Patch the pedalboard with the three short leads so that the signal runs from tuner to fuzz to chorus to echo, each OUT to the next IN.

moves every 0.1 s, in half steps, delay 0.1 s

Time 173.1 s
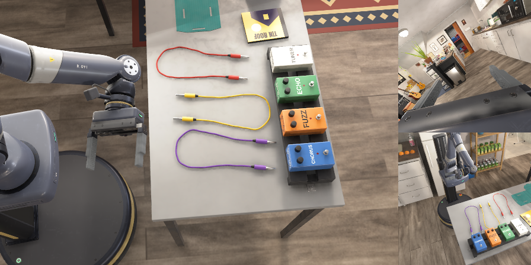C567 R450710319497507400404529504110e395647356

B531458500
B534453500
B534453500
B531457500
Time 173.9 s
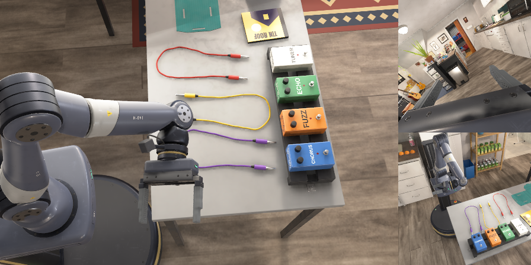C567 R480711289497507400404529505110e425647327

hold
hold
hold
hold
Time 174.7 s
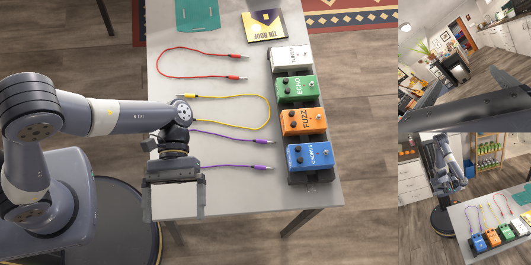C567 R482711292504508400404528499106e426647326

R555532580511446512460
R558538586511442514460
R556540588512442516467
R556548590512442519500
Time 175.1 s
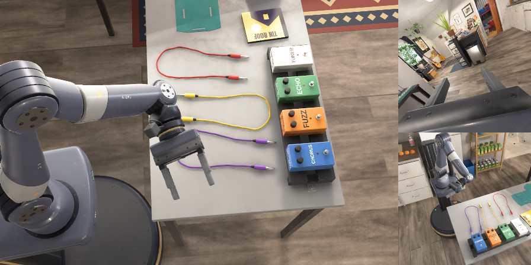C567 R494719310541517410409520463070e422647332

R555552592511442520500
R555558595509442521500
R552562594508442523500
R550566593507446524500
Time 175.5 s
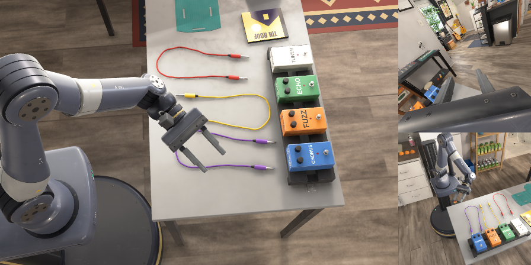C567 R506731331571531437431511428050e421647335

R548570590505448526500
R543576589505450526500
R541580586505454526500
R539586581504458524500
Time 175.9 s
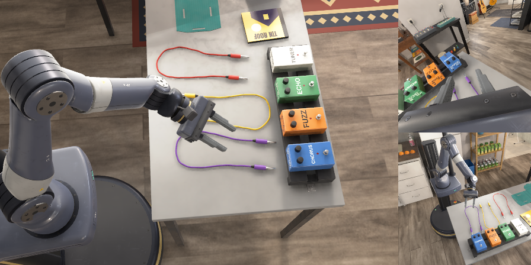C567 R516747352582547467461503408050e427651340

R535584572504462521500
R527574557502470517500
R518558539501480513500
R509534521501490507500
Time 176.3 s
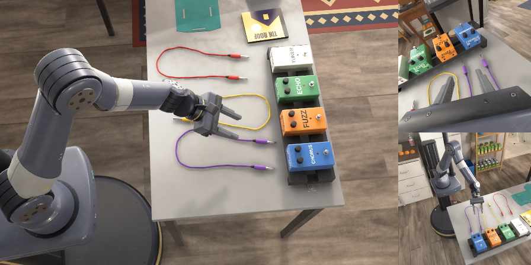C567 R523764367579560487485500401050e436659345

R504514507
hold
R499500499500498500500
hold
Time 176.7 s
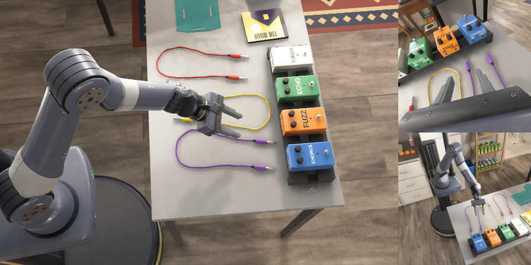C567 R524767369578561490487500401050e439662347

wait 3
R499498496
R499496496
hold
hold
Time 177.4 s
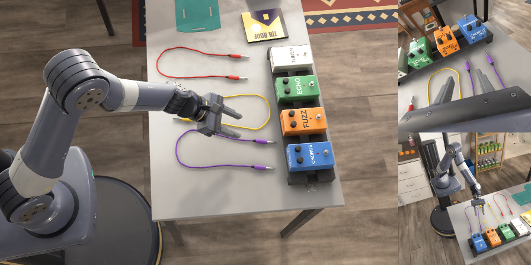C567 R524767368579561490488500401050e439661347

hold
R510504496501500499478
R523510492
R533522488
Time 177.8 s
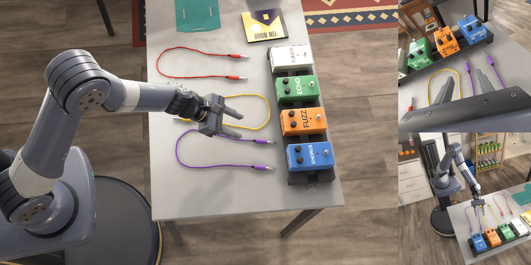C567 R526768368579561491488500401046e440662347

R540530487
R541536488
R538540491500498500500
R536544491
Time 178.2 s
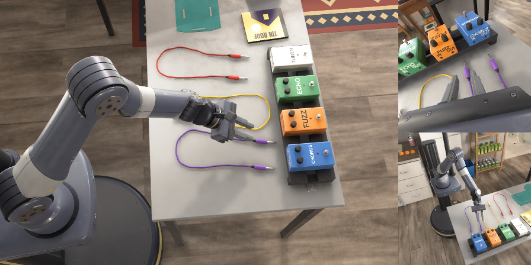C567 R534775366579561491488500401028e447668347

R531546492501498501500
R524540493
R516528496
R509514497
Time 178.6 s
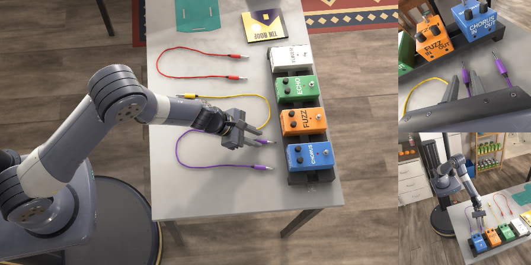C567 R541785365578562492489500401028e455676348

R503504497
hold
hold
R499498499500500500472
hold
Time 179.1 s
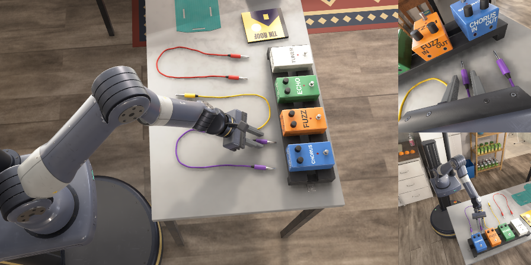C567 R542786364578562492489500401028e456678348

hold
hold
hold
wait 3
R483484497
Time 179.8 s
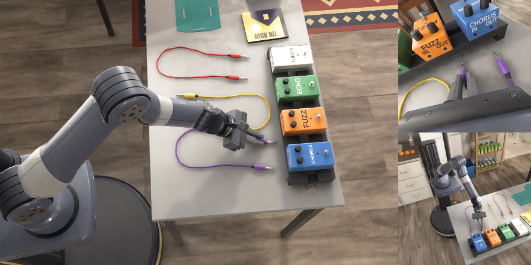C567 R542786365578562492489500401012e456678348

R470464498500498497500
R475432499503496494500
R484406501506494492500
R486390505506488489500
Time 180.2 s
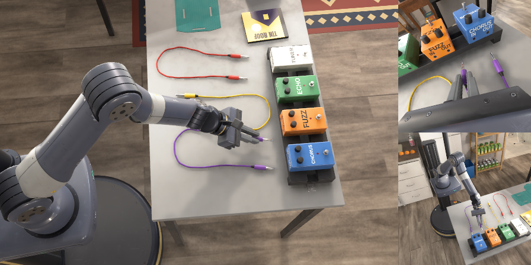C567 R538778365580560494491501400012e452672346

R488408511503484492500
R497478511499482501500
R508556509494484511500
R517572506494490511500
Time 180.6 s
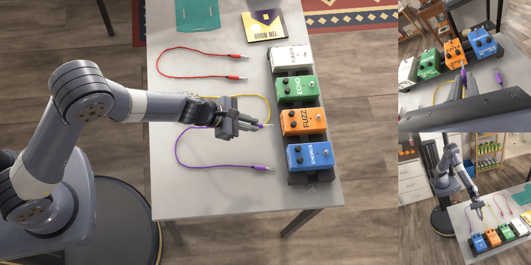C567 R536762367582557504502503400012e443662341

R518550502497496506500
R513524499
R508508500499500501500
R504498499
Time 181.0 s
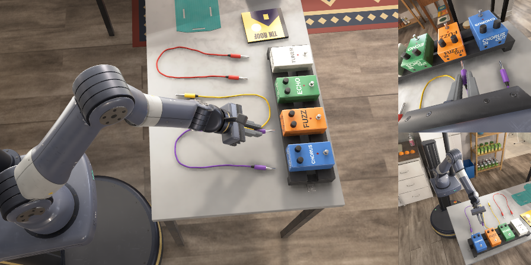C567 R540774368579561505506500400012e451669343

hold
hold
hold
R507498499
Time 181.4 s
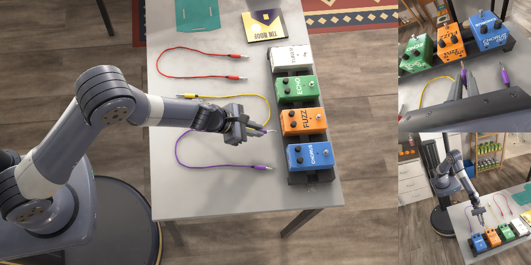C567 R540774368578562505506500400012e451669343

R516498499501498501500
R516500499
R513498499
R510498499
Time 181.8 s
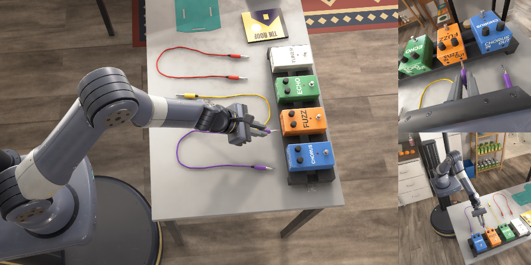C567 R543775368578562506507500400012e452670342

R509498497
R510498499
R508498500
R504498499
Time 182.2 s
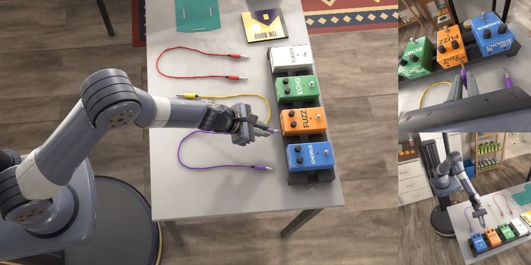C567 R546775368578562506507500400012e453671342

hold
hold
R506498500
R514498500
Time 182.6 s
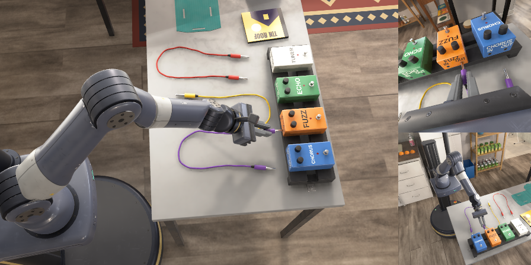C567 R546775368578562506507500400012e454672342

R520498500
R521498502
R521498502
R518496502
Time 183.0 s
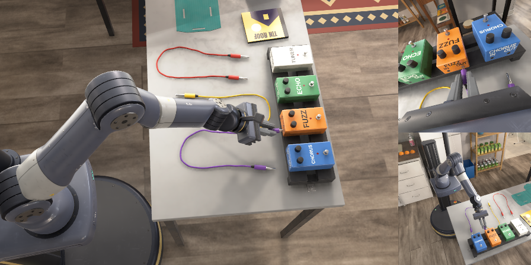C567 R550775368578563506507500400012e455673342

R523496500
R528496501
R527498502
R521498502
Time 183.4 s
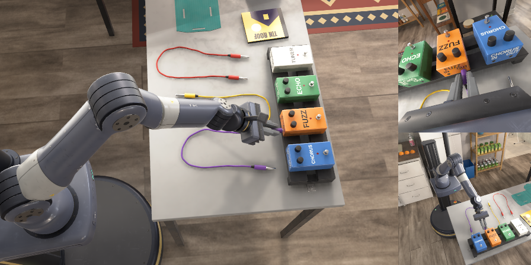C567 R553775368577563506507500400012e456674342

R517496500
hold
R510496502
R504496502
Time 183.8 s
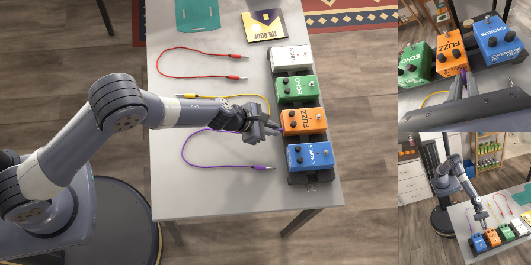C567 R553775368577563506507500400012e457675342

R503496500
hold
hold
R500496500
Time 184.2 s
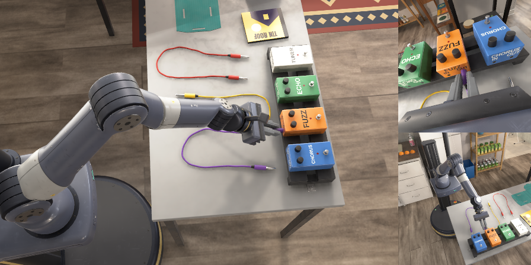C567 R553775368578563506507500400012e456675342

R497496500500500497511
hold
hold
hold
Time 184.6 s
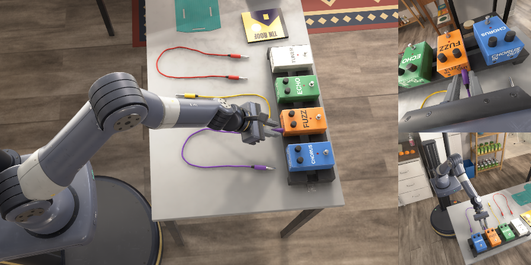C567 R553775369578562506507500400023e456675342

hold
hold
R489480497
R475462494
R459450481501504499500
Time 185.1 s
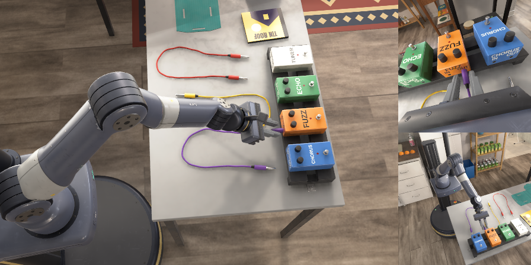C567 R552773368578562506507500400023e455673342

R448452464502510496505
R439474445502514496500
R436504434499516499500
R439526428499516501500
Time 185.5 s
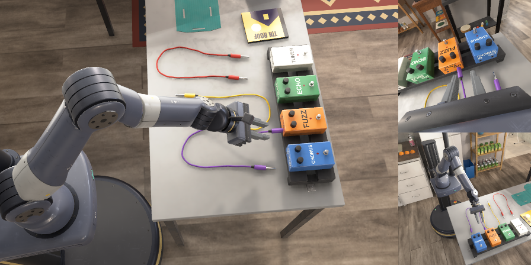C567 R541765361580560502501501400028e447663338

R443536432500514503500
R454538447500510503500
R467534462500506503500
R481522477500504503500
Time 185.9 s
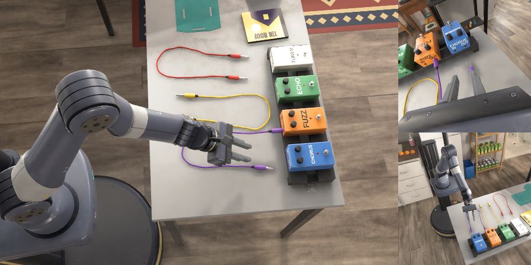C567 R529771348579561494491501400028e446662335

R490508487
R496502496
hold
hold
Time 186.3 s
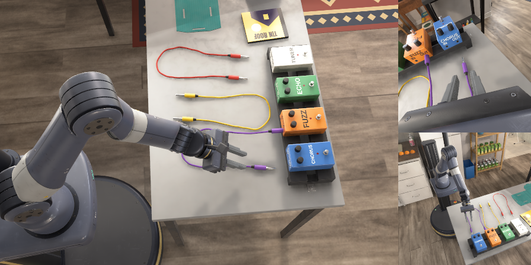C567 R527775345578562492490500401028e447662335

hold
hold
R514504497
R530512496
R543528495500498500500
